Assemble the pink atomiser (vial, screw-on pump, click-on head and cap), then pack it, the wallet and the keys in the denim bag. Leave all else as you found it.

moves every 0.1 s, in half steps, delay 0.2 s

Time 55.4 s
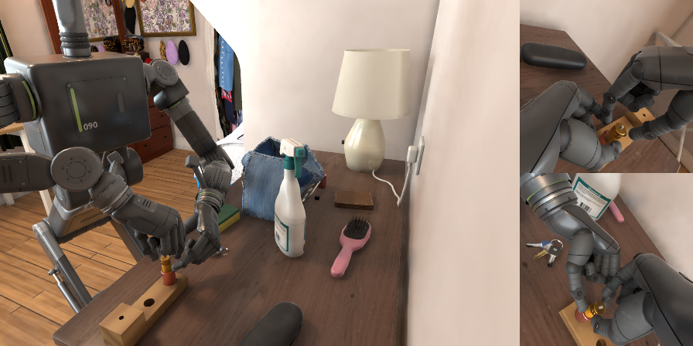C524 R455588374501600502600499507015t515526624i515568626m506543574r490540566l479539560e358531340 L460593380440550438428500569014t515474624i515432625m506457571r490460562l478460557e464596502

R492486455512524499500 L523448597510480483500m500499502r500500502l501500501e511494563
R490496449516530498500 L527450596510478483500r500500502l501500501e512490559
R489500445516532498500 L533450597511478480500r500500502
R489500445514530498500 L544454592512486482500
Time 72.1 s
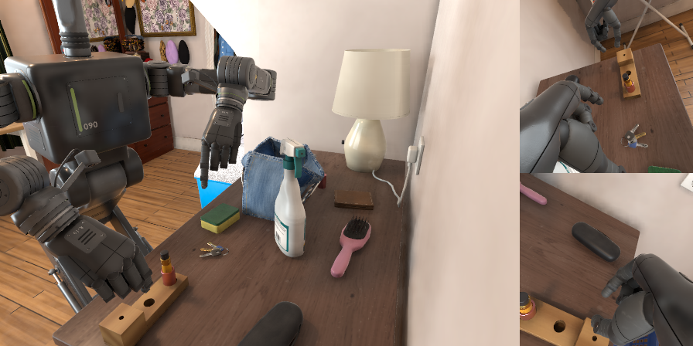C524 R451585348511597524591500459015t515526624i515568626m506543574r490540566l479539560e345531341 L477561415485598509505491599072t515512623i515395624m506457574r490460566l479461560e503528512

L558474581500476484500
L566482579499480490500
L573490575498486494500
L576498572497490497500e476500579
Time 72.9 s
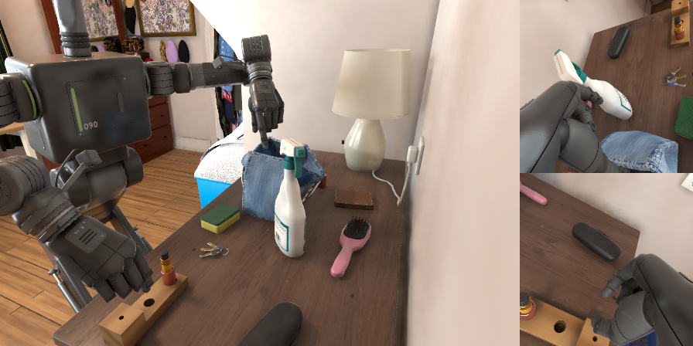C524 R451585348511597524591500459015t515526624i515568626m506543574r490540566l479539560e345531341 L506555448498600505476495597072t515512623i515395623m506457574r490460566l479461560e496526546

L581508567495490495500
L581508567497490497500
L578518565497490497500
L578528563497490497500
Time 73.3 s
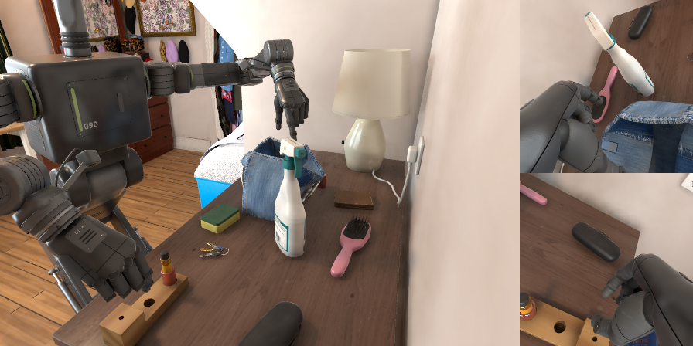C524 R451585348511597523591500459015t515526624i515568626m506543574r490540566l479539560e345531341 L524557461500600502469499595072t515512623i515395623m506457574r490460566l479461560e490527555

L571542561498492499500
L566554558500494500500
L561566556500496500500
L553570550500496500500e499506502
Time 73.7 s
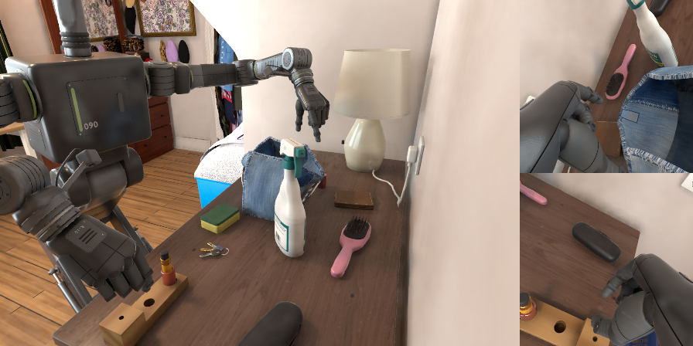C524 R451585348511597523591500459015t515526624i515568626m506543574r490540566l479539560e345531341 L542566476501600500462500593072t515512623i515395623m506457574r490460566l479461560e487529560

L545576543501496502500e498508501
L538576539e499514498
L520580526500498500500e501514498
L504574513
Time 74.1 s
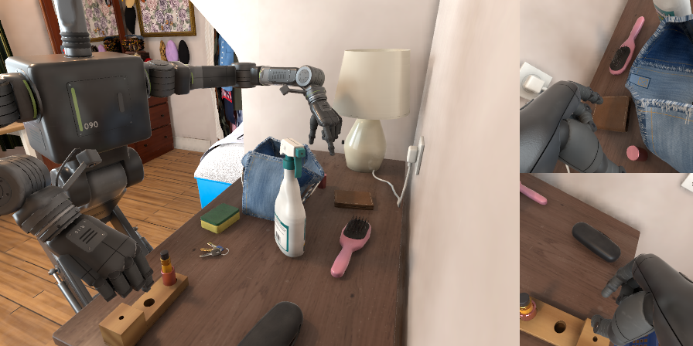C524 R451585348511597523591500459015t515526624i515568626m506543574r490540566l479539560e345531341 L552583486499600500460500592072t515512623i515395623m506457574r490460566l479461560e487531560

L495544504
L494516502
hold
L498496501
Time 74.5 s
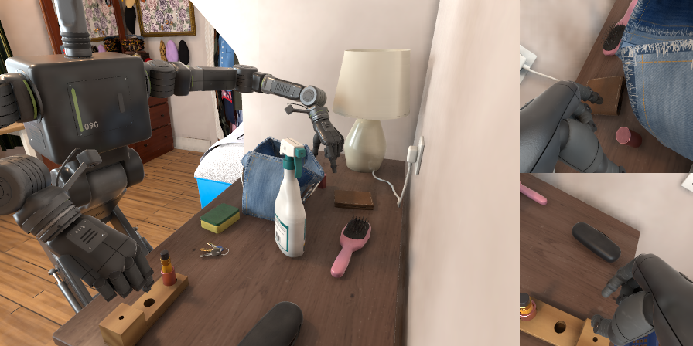C524 R451585348511597523591500459015t515526624i515568626m506543574r490540566l479539560e345531341 L553594488500600500460500592072t515512623i515395623m506457574r490460566l479461560e487533560

hold
hold
L498496499
L497496497
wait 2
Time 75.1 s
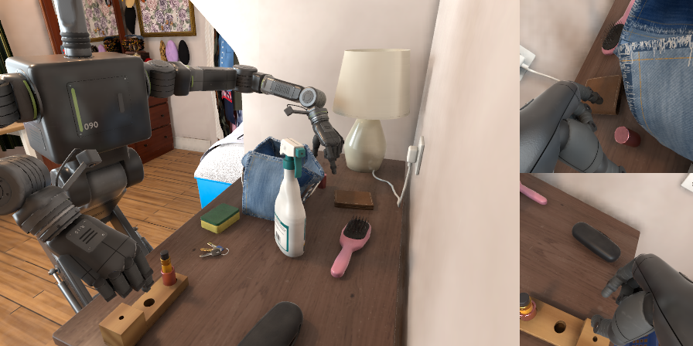C524 R451585348511597523591500459015t515526624i515568626m506543574r490540566l479539560e345531341 L553594488500600500460500592072t515512623i515395623m506457574r490460566l479461560e487533560

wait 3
Li501500500m500500501
Li503499500m499498515
Li506499500m498486536
Li507500501m499455547
Li506500501m501441535
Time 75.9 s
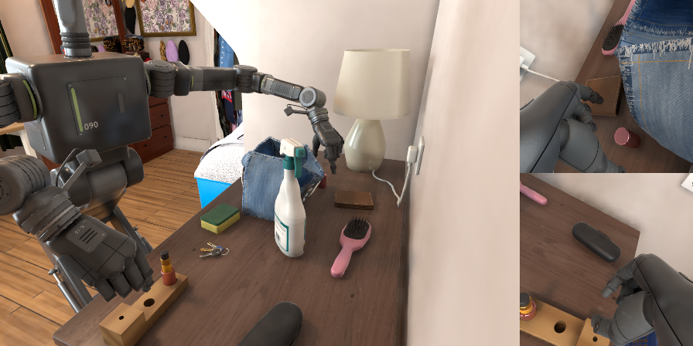C524 R451585348511597523591500459015t515526624i515568626m506543574r490540566l479539560e345531341 L553594487500600500460500592072t515512623i517394624m506457583r490460566l479461560e487533560

Lm502457514
Lm501475501
hold
hold
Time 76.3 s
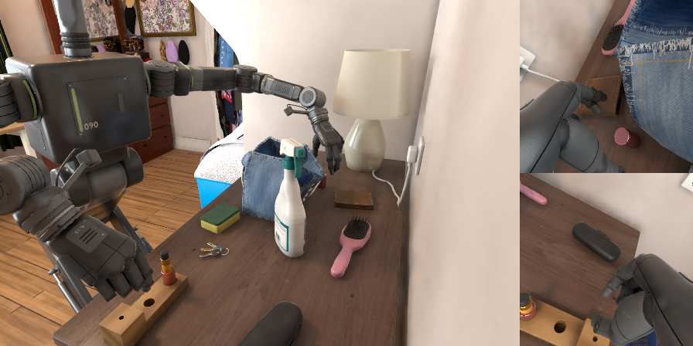C524 R451585348511597523591500459015t515526624i515568626m506543574r490540566l479539560e345531341 L553594487500600500460500592096t515512623i524395625m506401625r490460566l479461560e487533560

hold
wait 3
L498504499t500491501i500505500m500505500
L496510499t500485501i500511500m500511500
L496514501t500484501i500511500m500513500
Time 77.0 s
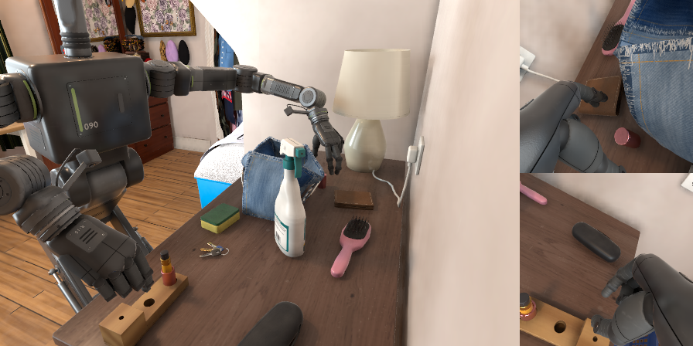C524 R451585348511597523591500459015t515526624i515568626m506543574r490540566l479539560e345531341 L553594487500600500460500592096t515512623i524395625m506394625r490460566l479461560e487533560

L496514501t500487500i500507499m500512500
L496516501t500487500i500507499m500512500
L496514501t500487500i500512500m500512500
L498514501t500493500i500512500m500512500
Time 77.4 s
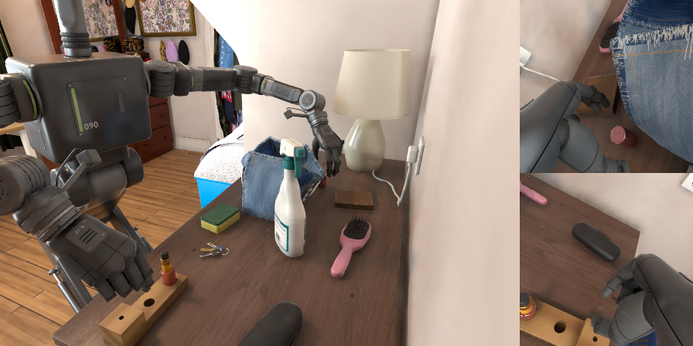C524 R451585348511597523591500459015t515526624i515568626m506543574r490540566l479539560e345531341 L553598488500600500460500592067t515492624i524409625m506411625r490460566l479461560e487534559

L498514499t500496500i500510500m500505500
L498516499t500498500i500505500m501505500
L498514501t500499500i500501500m500501500
Lt501494500i500502500m500504500r500500499l500500498
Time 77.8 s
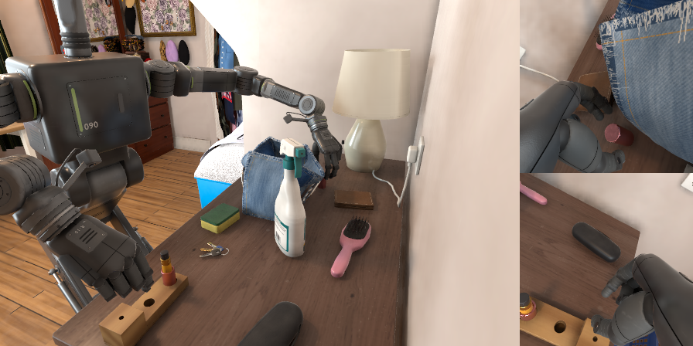C524 R451585348511597523591500459015t515526624i515568626m506543574r490540566l479539560e345531341 L553601487500600500460500592048t515484624i524422625m506421625r490460566l479461560e487535559

L498500501t500501500i500501500m500501500r500500501l501500500
Lt500495500i500504500m500503500r500500499l500500499
Lt500499500i500502500r500500501l500500501
Lt500496500i500505500m500505500
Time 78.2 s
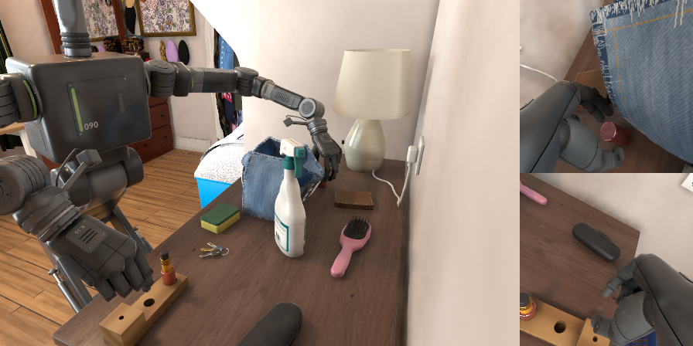C524 R451585348511597523591500459015t515526624i515568626m506543574r490540566l479539560e345531341 L553603488500600500460500592041t515481624i524425625m506424625r490460566l479461559e487536559

Lt500496500i500505500m500505500
Li500505500m500505500
Lt500496500i500505500m500505500
Lt500496500i500505500m500505500
Lt500496500i500505500m500505500
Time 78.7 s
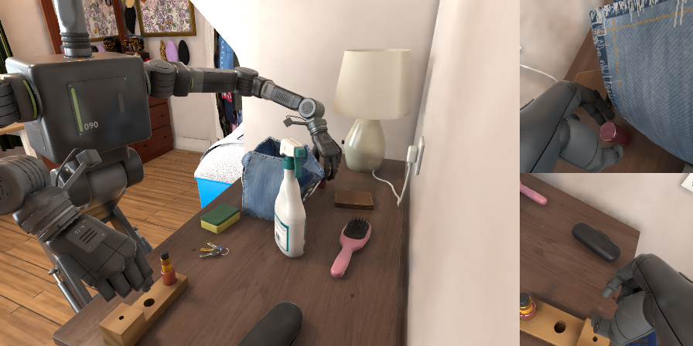C524 R451585348511597523591500459015t515526624i515568626m506543574r490540566l479539560e345531341 L553603488500600500460500592031t515477624i524430625m506430625r490460566l479461560e487536559

Lt500496500i500505500m500505500
Lt500496500i500505500m500505500
Lt499500500i500505500m500505500
Lt500497499i500501499m500501499
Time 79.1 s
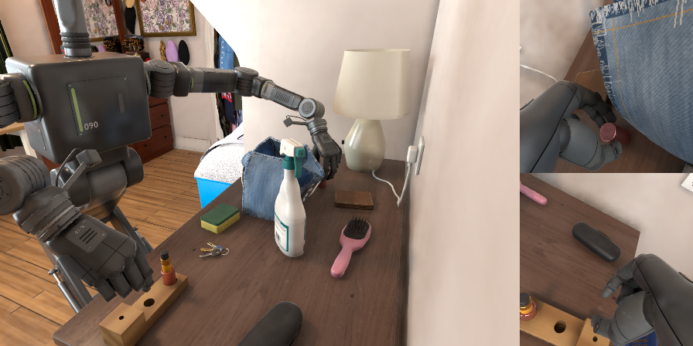C524 R451585348511597523591500459015t515526624i515568626m506543574r490540566l479539560e345531341 L553603487500600500460500592022t515473624i524436626m506436625r490460566l479461560e487536559

Lt500491497i499503498m500502498r500500498l500500498
Lt501484496i499504498m500504498r500500497l501500497
Li499506499m500505498
Lt501487497m500506498r500500497l501499497
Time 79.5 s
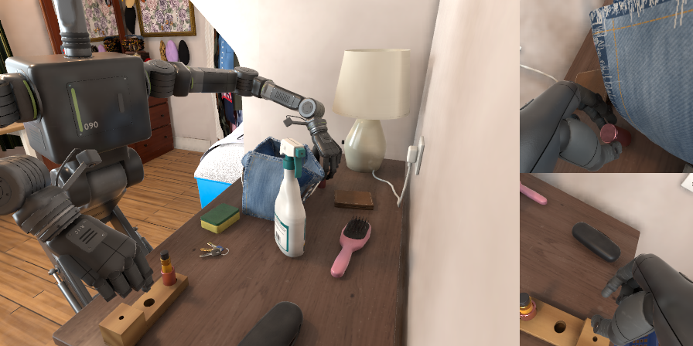C524 R451585348511597523591500459015t515526624i515568626m506543574r490540566l479539560e345531341 L553603488500600500460500592020t515472624i524437625m506436625r490460565l478461559e487536559

Lt501489497i499507498m500507497r500500497
Ll501500498
Lr500500497l500500498
hold
